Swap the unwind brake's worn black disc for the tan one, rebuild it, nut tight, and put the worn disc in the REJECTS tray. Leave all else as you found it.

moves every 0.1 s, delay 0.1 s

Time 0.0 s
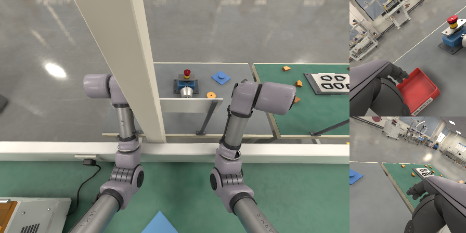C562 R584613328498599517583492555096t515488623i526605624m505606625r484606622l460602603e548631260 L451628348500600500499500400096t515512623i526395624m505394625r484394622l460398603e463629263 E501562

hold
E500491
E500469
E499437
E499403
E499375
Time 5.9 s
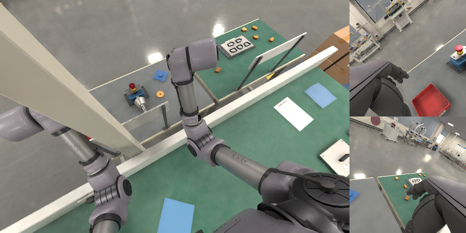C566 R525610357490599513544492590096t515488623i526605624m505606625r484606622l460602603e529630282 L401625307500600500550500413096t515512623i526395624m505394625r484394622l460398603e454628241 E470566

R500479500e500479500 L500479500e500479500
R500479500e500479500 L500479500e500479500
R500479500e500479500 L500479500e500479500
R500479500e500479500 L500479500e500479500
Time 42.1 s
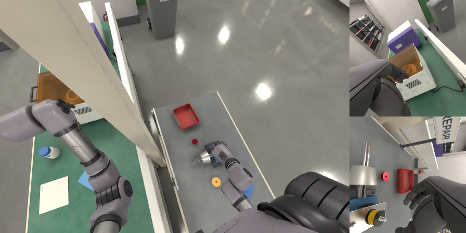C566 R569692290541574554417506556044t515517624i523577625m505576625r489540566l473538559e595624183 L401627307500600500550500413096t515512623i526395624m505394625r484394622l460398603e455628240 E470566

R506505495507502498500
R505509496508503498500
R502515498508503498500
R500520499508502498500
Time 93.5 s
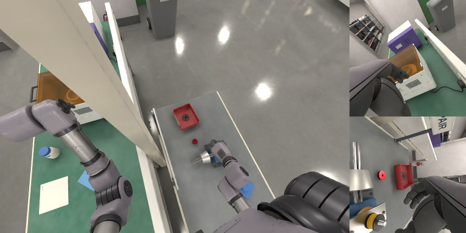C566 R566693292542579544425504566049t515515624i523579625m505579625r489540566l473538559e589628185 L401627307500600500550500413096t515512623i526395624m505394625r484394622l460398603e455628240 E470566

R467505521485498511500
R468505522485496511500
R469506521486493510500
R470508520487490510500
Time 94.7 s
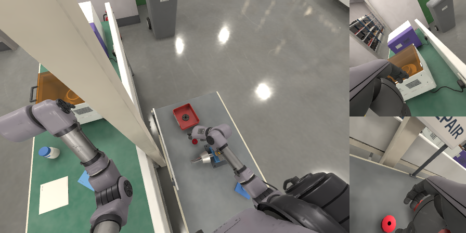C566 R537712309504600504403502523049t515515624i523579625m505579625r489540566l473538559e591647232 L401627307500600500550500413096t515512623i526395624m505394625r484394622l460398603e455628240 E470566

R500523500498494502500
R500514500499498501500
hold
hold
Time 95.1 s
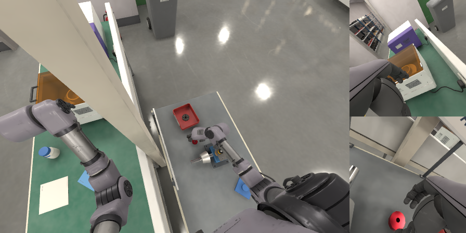C566 R537721309500600500401500511049t515515624i523579625m505579625r489540566l473538559e590648238 L401627307500600500550500413096t515512623i526395624m505394625r484394622l460398603e455628240 E470566

hold
R500509499500502500500t500501500
R500519500500503500500t501509499i500496500m500496499r500500499
R500522500500503500500t500502500i500499500m500499500r500500501
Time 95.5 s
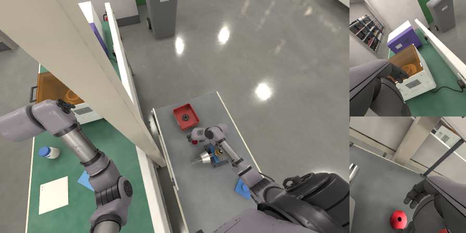C566 R538724309500600500401500513049t515515624i523579625m505579625r489540566l473538559e590648238 L401627307500600500550500413096t515512623i526395624m505394625r484394622l460398603e455628240 E470566

R500518500t500506500i500497500m500497500r500500499
R500510499t500498500i500499500m500500501r500500501
Rt500498500i500499500
hold
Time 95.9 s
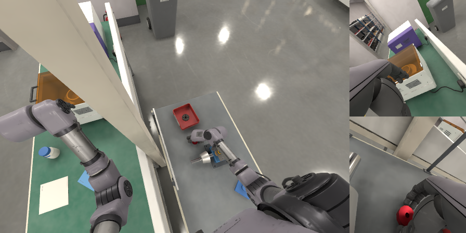C566 R537730309500600500401500515041t515520624i523576625m505576625r489540566l473538559e587649239 L401627307500600500550500413096t515512623i526395624m505394625r484394622l460398603e455628240 E470566

Ri500501500
Rt500501500i500499500m500497499
Rt500505500i500495500m500494499
hold
Ri500495500m500495500
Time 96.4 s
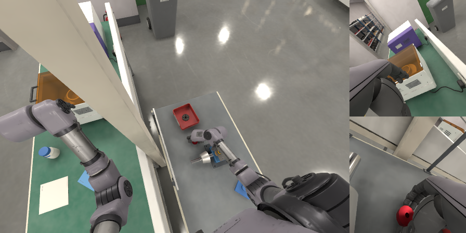C566 R537730309500600500401500515038t515520624i523573625m505573625r489540566l473538559e587649239 L401627307500600500550500413096t515512623i526395624m505394625r484394622l460398603e455628240 E470566

Rt500503500i500495500m500496500
Rt500499500i500498500m500499500
Rt501515497i500494499m500494498r500500498l500500499
Rt503531490i499487496m500488495r500500497l500500497
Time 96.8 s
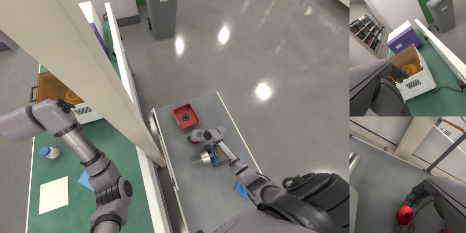C566 R537730309500600500401500515034t515521624i522569625m505570625r489540566l473538559e587649239 L401627307500600500550500413096t515512623i526395624m505394625r484394622l460398603e455628240 E470566

R500498500t504542482i498481493m500482492
R500487501500499500500t504539483i498480493m500481492r500500497
R501474501500497500500t505539483i498478493m500479491r500500497l500500498
R501459501500491500500i498479493l500500498
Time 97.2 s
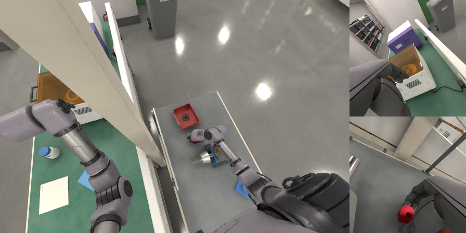C566 R538727309500600500401500514028t514526623i522568625m505570625r489540563l473538556e588648239 L401627307500600500550500413096t515512623i526395624m505394625r484394622l460398603e455628240 E470566

R500450500500485500500t506535486i498481494m500480492r500500497l500500498
R503449498500482500500t505530489i499484495m500484494l500501498
R507453495499481500500t504525492i499487497m500487496r500501497l500501498
R516461490499480500500t503521494i499490497m500489496r500501497l500501498
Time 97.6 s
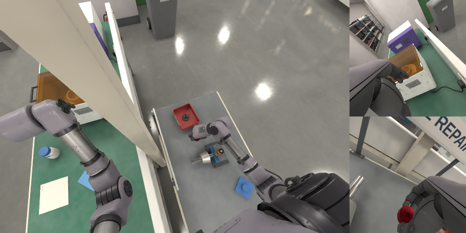C566 R539706308500600501400500493029t514525624i522568625m505569625r489540559l473539553e596646240 L401627307500600500550500413096t515512623i526395624m505394625r484394622l460398603e455628240 E470566

R525470486499480500500t503518495i499491498m500490497l500501498
R535481480499480500500t503515496i499492498m500491497r500501498
R543489476499480501500t503517496i499491498m500490497l500501499
R546494474499481501500t503523494i499488497m500488496r500501499
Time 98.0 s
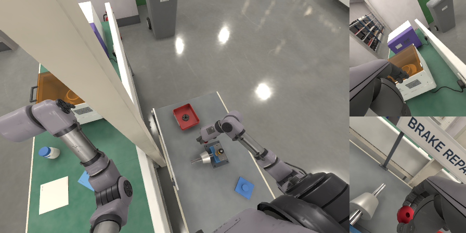C566 R550695301501600501406501465030t515524624i522569625m505569625r488542556l472540551e612638246 L401627307500600500550500413096t515512623i526395624m505394625r484394622l460398603e455628240 E470566

R548495473499481500500t503528491i499486496m500486495
R542498476499483500500t503529490i499485496m500486495r500501500
R535502480499484500500i499486496
R521509488500488500500t502527491
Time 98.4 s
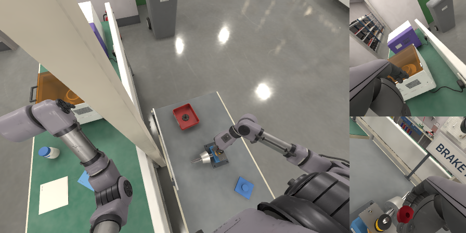C566 R569694291500600500419500441029t516525624i522568625m505569625r488543556l472540551e634617251 L401627307500600500550500413096t515512623i526395624m505394625r484394622l460398603e455628240 E470566

R507514496500493500500
R500510499t502525492i499487496m500487495
Rt503524493i499488497
R501500501t503523493i499489497m500488496
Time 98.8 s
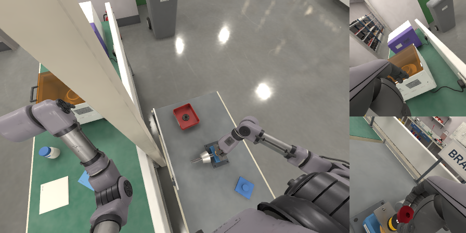C566 R572698289500600500425500434029t515525624i522568625m505569625r488543556l472540551e635617250 L401627307500600500550500413096t515512623i526395624m505394625r484394622l460398603e455628240 E470566

Rt503522493
Rt503521494
Rm500489496
Rt502522494m500488496
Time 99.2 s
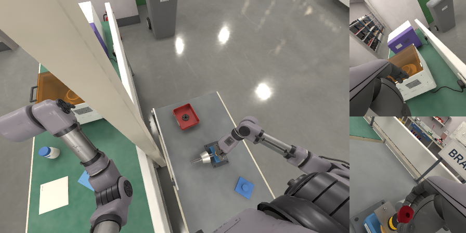C566 R572698289500600500425500434029t515525624i522568625m505569625r488543556l472540551e634617250 L401627307500600500550500413096t515512623i526395624m505394625r484394622l460398603e455628240 E470566

R501502500
R501503499t502519495i499491498m500490497
R501503499
R501504500
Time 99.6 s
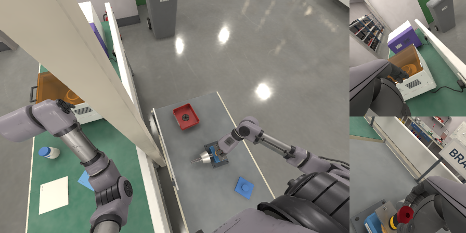C566 R573699289500600500425500434029t515524624i522568625m505569625r488543556l472540551e634618249 L401627307500600500550500413096t515512623i526395624m505394625r484394622l460398603e455628240 E470566

R500504500
R500503500
Rt502521494i499489497m500489496
hold
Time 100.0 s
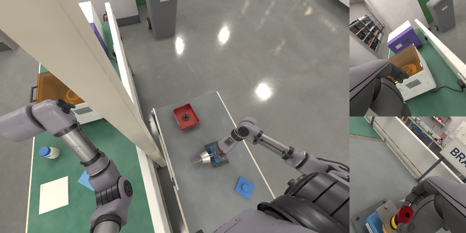C566 R573700289500600500425500434029t515524624i522569625m505569625r488543556l472540551e633619248 L401627307500600500550500413096t515512623i526395624m505394625r484394622l460398603e455628240 E470566

hold
R500502500t502522494m500488496
R500505500500503500500
R500504500500522500500
R500502500500543500500
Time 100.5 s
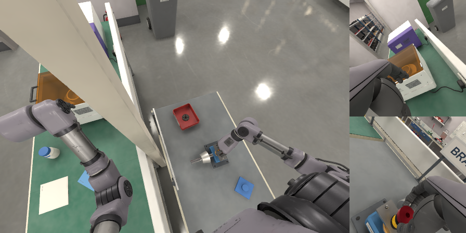C566 R573701289500600500424500435029t515524624i522568625m505569625r488543556l472540551e632620248 L401627307500600500550500413096t515512623i526395624m505394625r484394622l460398603e455628240 E470566

R501500501500554500500t502524493i499489497
R501500501500554500500i499488497m500487495
R501499501501533501500
R501499501501513501500
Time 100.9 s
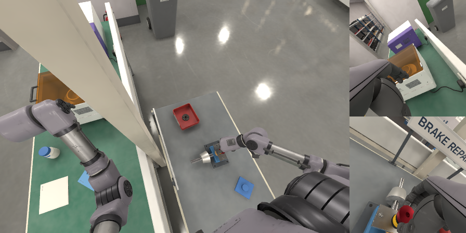C566 R573701289501600499400501498029t515525624i522569625m505570625r488543556l472540551e642608242 L401627307500600500550500413096t515512623i526395624m505394625r484394622l460398603e455628240 E470566

R501500501501503500500
hold
hold
Rt502517496i499491498m500490497
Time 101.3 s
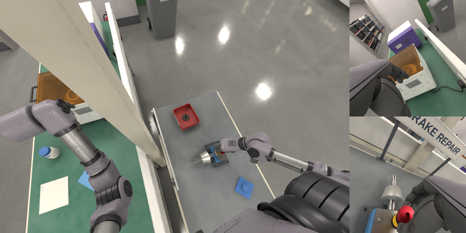C566 R573701288500600500400500510029t515525624i522569625m505570625r488543556l472540551e642607239 L401627307500600500550500413096t515512623i526395624m505394625r484394622l460398603e455628240 E470566

Rt501506499i500497499m500496499
Rt500499500i500501500m500501500
hold
Rt500499500
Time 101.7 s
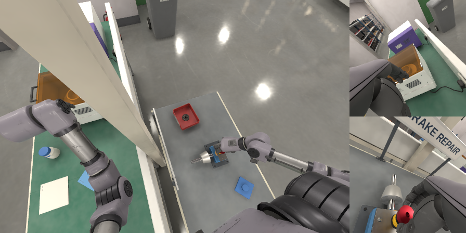C566 R573701288500600500400500510032t515524624i523571625m505571626r488543556l472540551e642607239 L401627307500600500550500413096t515512623i526395624m505394625r484394622l460398603e455628240 E470566

Ri500501500m500500499
Rt500497500i500502500m500502500
Rt500493500i501506500m500507500r500499503l500499502
Rt500491500i501510500m500509500r500499505l501498505
Ri501507500m500506500r500499505l501498506
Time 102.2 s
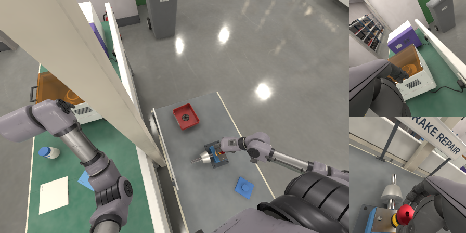C566 R573701289500600500400500510041t515519624i523575626m505576625r488542557l472540552e642607239 L401627307500600500550500413096t515512623i526395624m505394625r484394622l460398603e455628240 E470566

Rt500497500i500503500m500502500r500499505l500499505
Ri500499500r500499505l500500504
R498500499m500499500r500498504l500500502
R488500495500497500500
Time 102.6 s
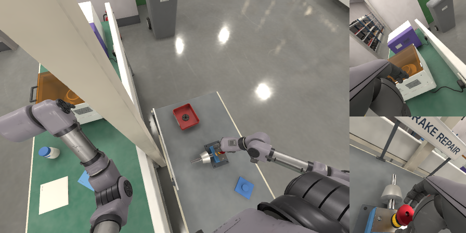C566 R573701289500600500400500510051t515514624i523580626m505580625r489541564l473538558e642607239 L401627307500600500550500413096t515512623i526395624m505394625r484394622l460398603e455628240 E470566

R478500491500495500500
R477500491500494500500l500500501
R482500494500494500500
R483500500500494500500t499508500
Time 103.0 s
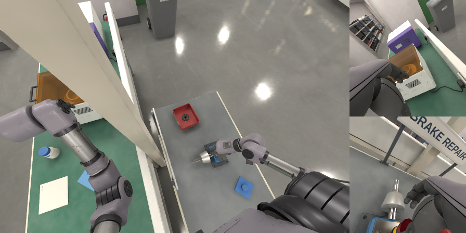C566 R566701285500600500400500503058t516507624i523579626m505579625r489540566l473538559e637615233 L401627307500600500550500413096t515512623i526395624m505394625r484394622l460398603e455628240 E470566

R484500505500494501500t497511500
R487500511501493501500t495513500
R492500516501493501500t493513499
R499500518501493500500t491508499
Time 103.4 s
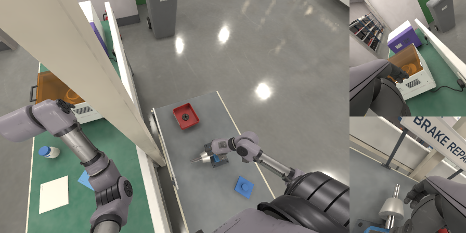C566 R561701286500600499400500495047t524517625i523579626m505579625r489540566l473538560e631622231 L401627307500600500550500413096t515512623i526395624m505394625r484394622l460398603e455628240 E470566

R506500516500492500500t489499499
R513501510500492500500t491494500
R516501505500493500500t493490501
R517501499500494500500t497487501
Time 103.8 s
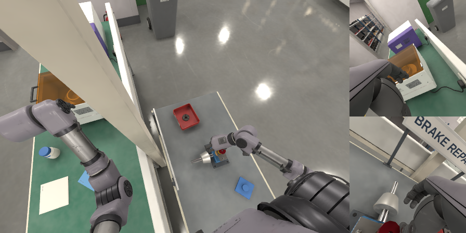C566 R562701291500600500401500485038t511526622i523579626m505579625r489540566l473538560e631623238 L401627307500600500550500413096t515512623i526395624m505394625r484394622l460398603e455628240 E470566

R516501493500494500500t500487502
R513501487499494500500t503489501
R509502483499494499500t505493501
R502501483500495500500t508498501
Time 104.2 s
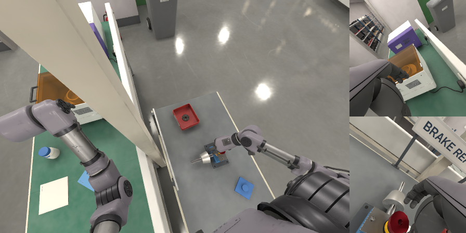C566 R568702289500600500403500476055t506510624i523579626m505579625r489540566l473538560e636617242 L401627307500600500550500413096t515512623i526395624m505394625r484394622l460398603e455628240 E470566

R496501483500495500500t509502501
R491501486499494500500t509506501
R487501490499494500500t507510500
R485500497500494501500t504513500
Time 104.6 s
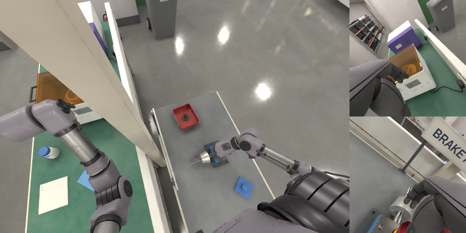C566 R566702283501600500405501468062t517503624i523579626m505579625r489540566l473538560e635618238 L401627307500600500550500413096t515512623i526395624m505394625r484394622l460398603e455628240 E470566

R485500503500494501500t499515500
R487500509500494501500t497515500
R491500515501493500500t491511499
R499500517501493500500t489503499
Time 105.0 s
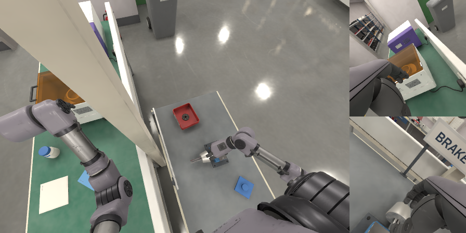C566 R561702283500600499408500461043t525521624i523579626m505579625r489540566l473538560e629625236 L401627307500600500550500413096t515512623i526395624m505394625r484394622l460398603e455628240 E470566

R506500515500493500500t491495500
R512501511500493500500t493491501
R516501506500493500500t495487502
R519501500500494499500t498484502
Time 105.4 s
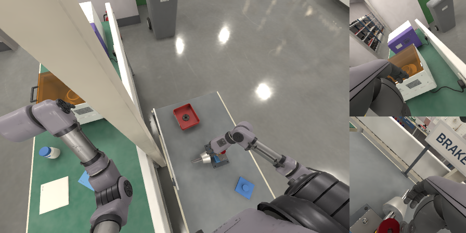C566 R563702289499600500412500452037t512527622i523579626m505579625r489540566l473538560e627627241 L401627307500600500550500413096t515512623i526395624m505394625r484394622l460398603e455628240 E470566

R519501494500494499500t502483502
R516502487499494499500t505487501
R510502483499494500500t508494501
R503501483499494500500t508500500
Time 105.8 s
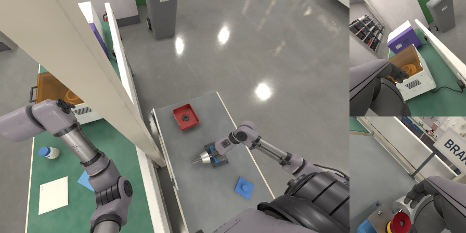C566 R569702286500600500417500444058t509507624i523579626m505579625r489540566l473538560e631622243 L401627307500600500550500413096t515512623i526395624m505394625r484394622l460398603e455628240 E470566

R499501484499494500500t508505501
R493501487500495500500t505508500
R489501490500494500500t503511500
R486500496500494501500t500513500
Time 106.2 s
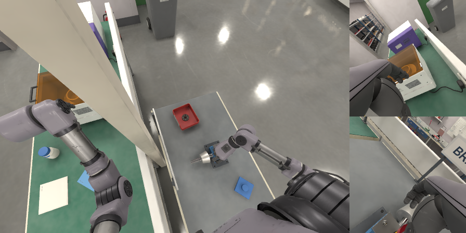C566 R568702280501600500422501438061t520503624i523579626m505579625r489540566l473538560e630623239 L401627307500600500550500413096t515512623i526395624m505394625r484394622l460398603e455628240 E470566

R484500502500494501500t497514500
R486500509500493500500t495513500
R489501514500493501500t491508500
R498501517500493501500t490499500
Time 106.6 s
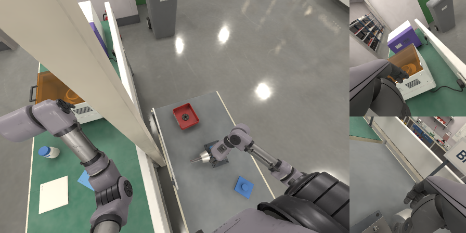C566 R563702281500600500427500431041t524524624i523579626m505579625r489540566l473538560e623630237 L401627307500600500550500413096t515512623i526395624m505394625r484394622l460398603e455628240 E470566

R506500515500493500500t489493501
R512501512500493499500t491488501
R515501509500494499500t494484502
R513501505500496499500t499483501
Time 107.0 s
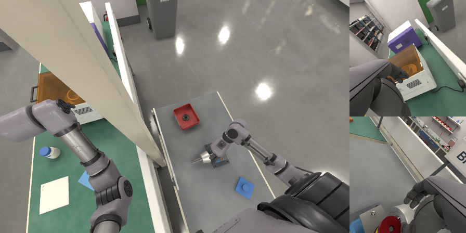C566 R564702286499600500434500425038t509526623i523579626m505579625r489540566l473538560e620633241 L401627307500600500550500413096t515512623i526395624m505394625r484394622l460398603e455628240 E470566

Rt502484501
Rt505490500
Rt507495500
Rt508498501
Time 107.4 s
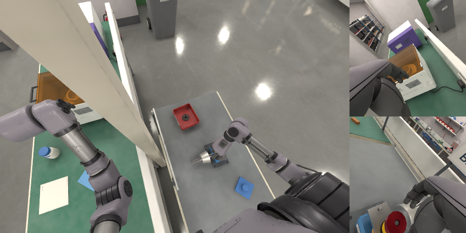C566 R566702287500600500436500423056t509508624i523579626m505579625r489540566l473538560e621632243 L401627307500600500550500413096t515512623i526395624m505394625r484394622l460398603e455628240 E470566

Rt507501501
Rt506504501
Rt505506500
Rt504507500
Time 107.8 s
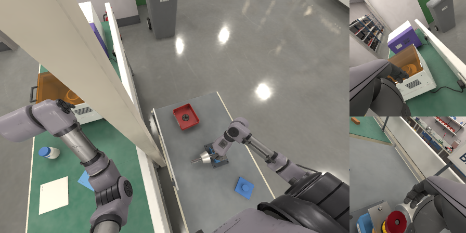C566 R567702287500600500436500423058t514506624i523579626m505579625r489540566l473538560e621632243 L401627307500600500550500413096t515512623i526395624m505394625r484394622l460398603e455628240 E470566

Rt504508500
Rt504509500
R501501497t504510500
R507502495t504511500
R513502494t504512500
R515502500t504513499
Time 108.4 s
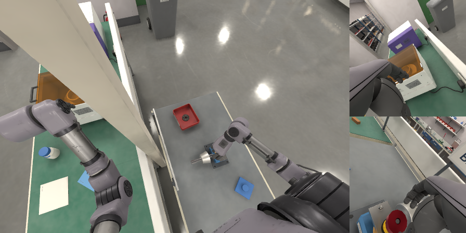C566 R568703287500600500436501423056t515508624i523579626m505579625r489540566l473538560e622631243 L401627307500600500550500413096t515512623i526395624m505394625r484394622l460398603e455628240 E470566

R511501508t503513499
R505500508t501509499
R502499504t500503500
Rt497495501
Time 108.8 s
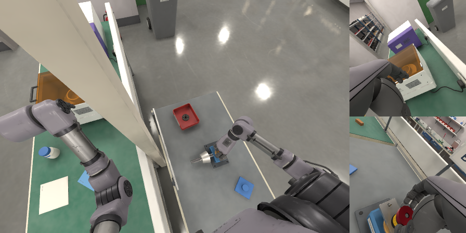C566 R572703289500600500436500423043t518521624i523579626m505579625r489540566l473538560e626627247 L401627307500600500550500413096t515512623i526395624m505394625r484394622l460398603e455628240 E470566

Rt497493501
Rt497499500i500498500m500498500
Rt499506500i499495500m500495500
Rt500510500i499491500m500491500
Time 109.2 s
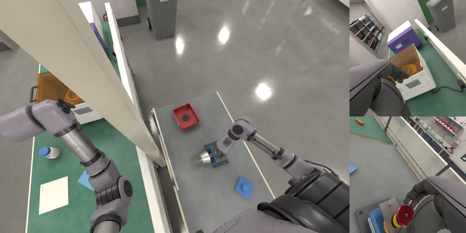C566 R572703289500600500436500423047t515517625i523579626m505579625r489540566l473538560e626627247 L401627307500600500550500413096t515512623i526395624m505394625r484394622l460398603e455628240 E470566

Rt500511500i499489500m500490500
Rt499500500m500489500
Rt501510497i500496498m500497498l500500499
Rt503527491i499489496m500491495r500501498l500500497
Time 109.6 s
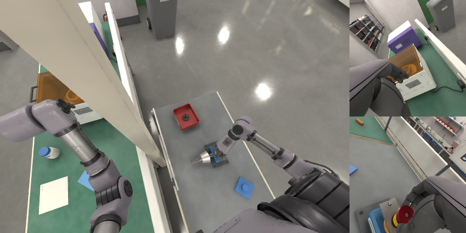C566 R572703289500600500436500423032t515523625i523570626m505570626r489540566l473538560e626627247 L401627307500600500550500413096t515512623i526395624m505394625r484394622l460398603e455628240 E470566

Rt505542482i499483494m500485492r500500497
R499500500500502500500i499481494m500483493
R499499500500512501500t505540482i498479494m500480493r500500497l500500498
R499499500500524501500m500480492r500500497l500500498
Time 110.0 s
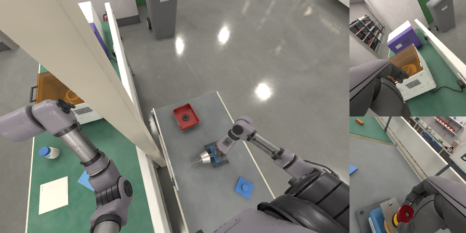C566 R573703289501600500435500424028t515526624i523570625m505570625r489540563l473538557e626627247 L401627307500600500550500413096t515512623i526395624m505394625r484394622l460398603e455628240 E470566

R499500500500538500500l500500498
R499500500500548500500r500500497l500500498
R499500500501553500500
R499500501501554500500r500501497l500501498
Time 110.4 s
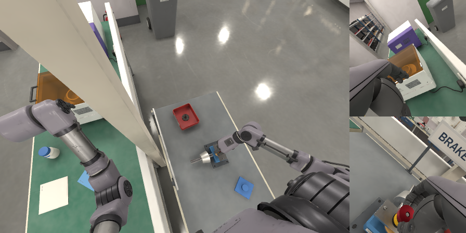C566 R573703289501600499407500465028t515526624i522569625m505570625r489540560l473538555e637615245 L401627307500600500550500413096t515512623i526395624m505394625r484394622l460398603e455628240 E470566

R499500501501554501500
R500500501501554501500
R500500502501554500500i498479493r500501499l500501498
R500500502501554499500
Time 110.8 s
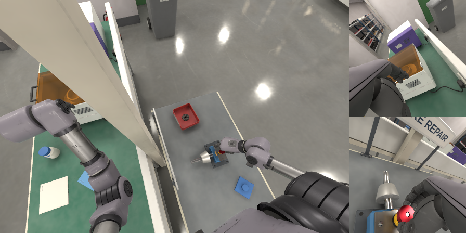C566 R572703288500600499409500541028t514527624i523570625m505570625r488541557l473539553e638612227 L401627307500600500550500413096t515512623i526395624m505394625r484394622l460398603e455628240 E470566

R500500502501554499500
R501500503501553499500r500501499l500501499
R502500503501543499500t510540481
R504500503501533498500
